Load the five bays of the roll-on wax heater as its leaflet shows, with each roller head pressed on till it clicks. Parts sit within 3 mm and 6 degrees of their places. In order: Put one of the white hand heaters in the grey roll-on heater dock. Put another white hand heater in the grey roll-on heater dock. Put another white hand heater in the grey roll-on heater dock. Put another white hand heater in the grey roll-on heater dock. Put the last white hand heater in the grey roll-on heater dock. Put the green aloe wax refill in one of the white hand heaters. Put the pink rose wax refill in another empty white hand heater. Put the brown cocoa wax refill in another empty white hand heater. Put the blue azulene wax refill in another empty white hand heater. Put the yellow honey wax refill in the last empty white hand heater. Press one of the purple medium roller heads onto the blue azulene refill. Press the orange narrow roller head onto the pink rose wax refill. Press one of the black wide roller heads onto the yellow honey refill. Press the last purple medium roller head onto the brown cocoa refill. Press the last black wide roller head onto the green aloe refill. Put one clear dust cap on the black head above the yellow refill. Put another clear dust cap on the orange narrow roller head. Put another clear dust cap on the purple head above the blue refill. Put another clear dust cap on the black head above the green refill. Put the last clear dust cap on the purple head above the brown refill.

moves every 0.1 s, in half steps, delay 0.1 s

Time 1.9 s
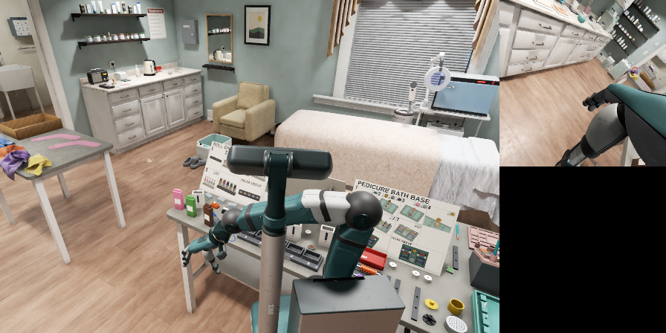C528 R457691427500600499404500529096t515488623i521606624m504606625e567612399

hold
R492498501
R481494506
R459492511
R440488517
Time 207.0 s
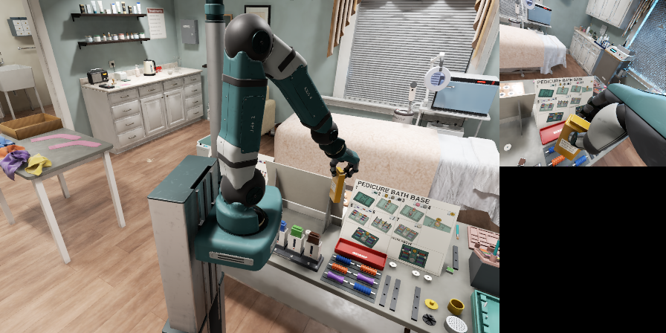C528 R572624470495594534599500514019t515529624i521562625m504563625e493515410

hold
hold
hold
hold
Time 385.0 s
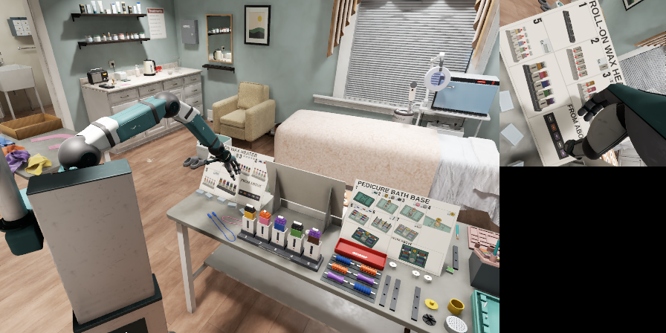C528 R477698586534594491523500597047t515516624i521578625m504578625e419584516

R481608485
R481606485
R481600487
R484578491
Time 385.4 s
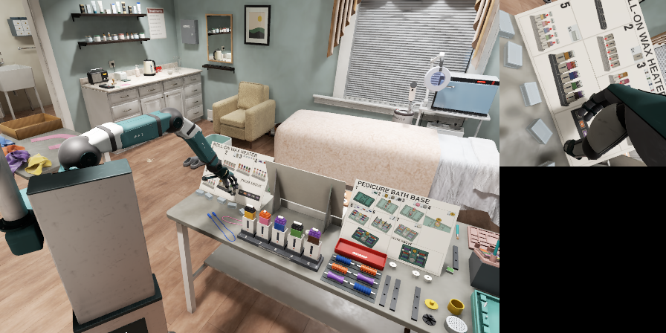C528 R474720583534594492523500597047t515516624i521578625m504578625e420601517

R491552494
R495524497500500500500
hold
hold
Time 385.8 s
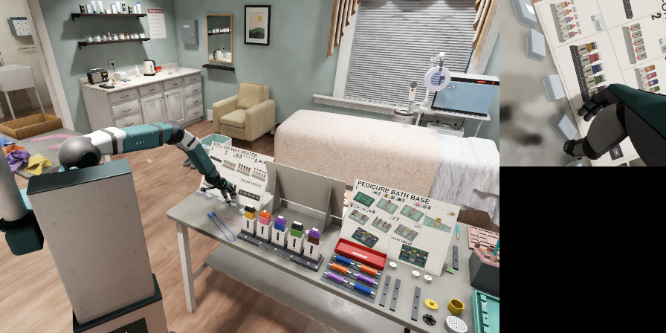C528 R472730582534594492523500597047t515516624i521578625m504578625e420607517

hold
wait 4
R500508500t500502500i500499500
R500516500500498498500t500508499i500495499m500498499
R500526500t500503500i500498500m500499500
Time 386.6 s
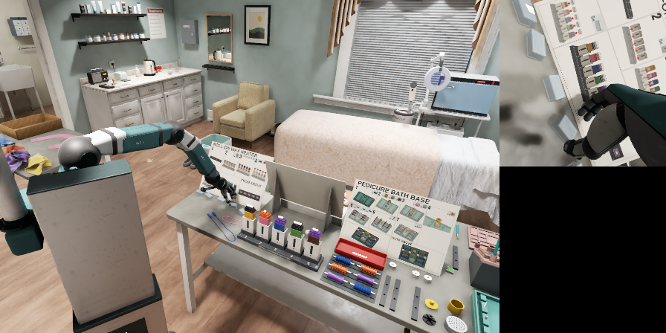C528 R472730582534594492523500597046t515517624i521577625m504578625e419609517

R500532500t500507499i500495500m500497500
R500530502502500500500t500508501i500491501m500491501
R500524500t500510500i500488500m500489500
Rt500509500i500489500m500488500
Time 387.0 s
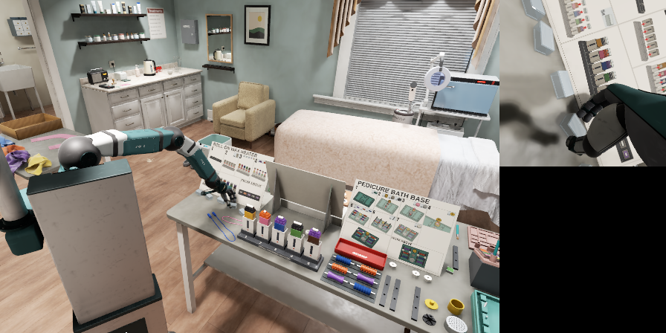C528 R472736582535593492522500597029t515526624i521569626m504571626e419616516

R500504500t500504500m500495500
Rt500500499i500498500m500500499
Rt501508498i500494498m500499499
Rt501515495i499490496m500497498
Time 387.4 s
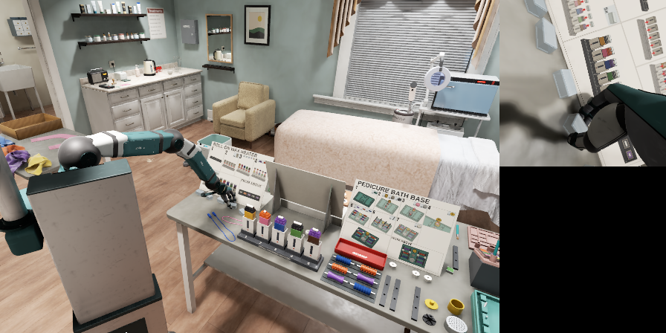C528 R472737582535593492522500597021t515528624i521564626m504565625e419616516

Rt502519494i499488495m500494498
R500498500i499488496
R500484500
R500464500
R500434500t502517495i500487496
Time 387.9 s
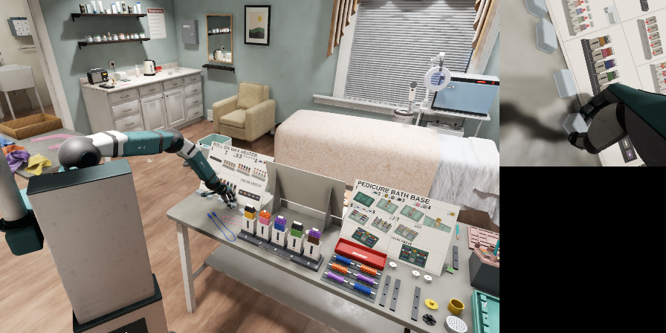C528 R472735582535593492522500597020t515530624i521564625m504565625e419612517

R500410500
R502394498500500500500
R506392491
R518398474498504500500
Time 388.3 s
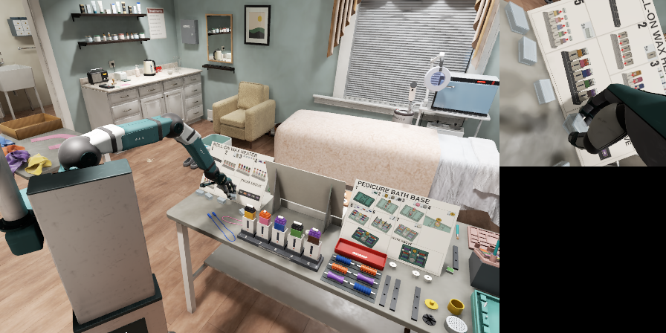C528 R472717582536593493522499598020t515530624i521564625m504565625e420592517

R529406456498508500500
R539422436498512500500
R545440423498514500500
R549456412498516500500
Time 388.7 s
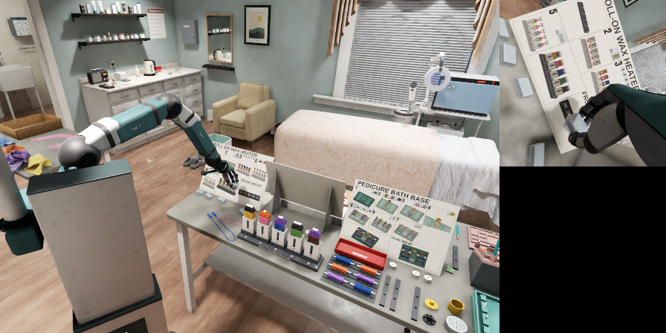C528 R478699572535593490528499596020t515529624i521564625m504565625e422575510

R550466406498518500500
R547470400498518500500
R543472399498518500500
R539472400498518500500
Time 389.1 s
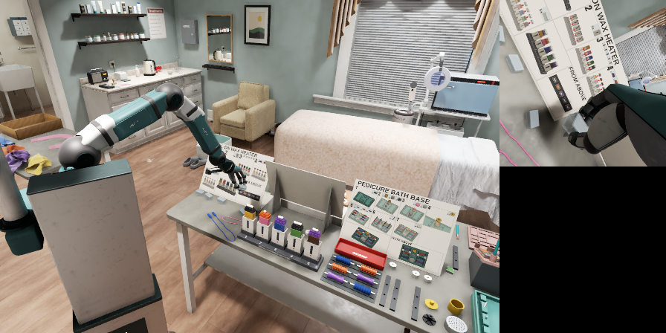C528 R488692553534593486539500592020t515529624i521564625m504565625e427566501

R536472398498518500500
R532476397498518498500
R527484402498516498500
R519498427498512500500
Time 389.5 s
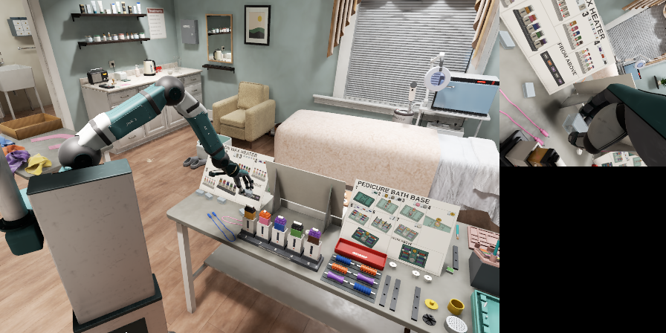C528 R495687533532593481551500586020t515529624i521564625m504565625e430559491

R512510455498508500500
R507512481
R503506493
hold
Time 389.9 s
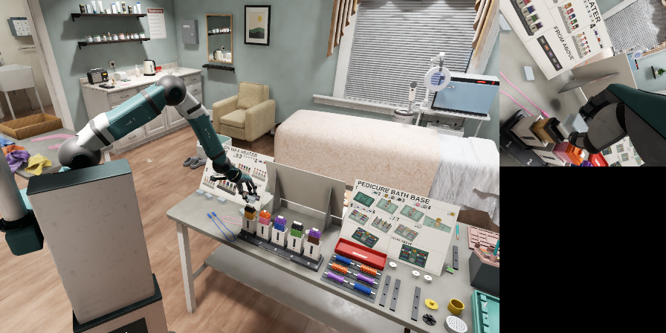C528 R497688525531593479554501584020t515529624i521564625m504565625e432560488

R500500498
hold
hold
hold
hold
